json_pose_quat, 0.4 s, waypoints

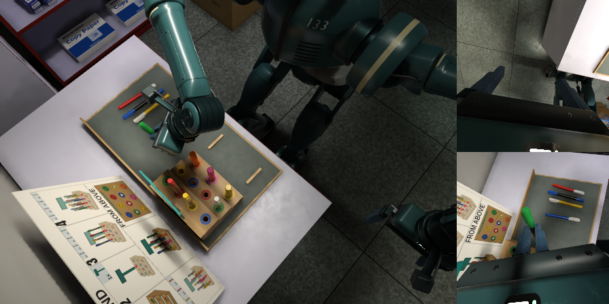R 519 -55 190, 28 -55 -78, -89 -46 0, 10. L 337 474 188, 0 0 -100, 0 -100 0, 110. Base. Camera 598 267 824, -24 -25 -94, -70 72 -2
{"right": {"position": [0.519, -0.055, 0.190], "rotation": [0.172, 0.808, -0.489, 0.281], "gripper": 0.010}, "left": {"position": [0.337, 0.474, 0.188], "rotation": [0.001, -1.000, -0.001, 0.000], "gripper": 0.110}, "base": [0.000, 0.000, 0.000]}

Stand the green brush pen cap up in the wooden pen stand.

{"right": {"position": [0.547, -0.013, 0.216], "rotation": [0.115, 0.851, -0.205, 0.469], "gripper": 0.000}, "left": {"position": [0.337, 0.473, 0.188]}}
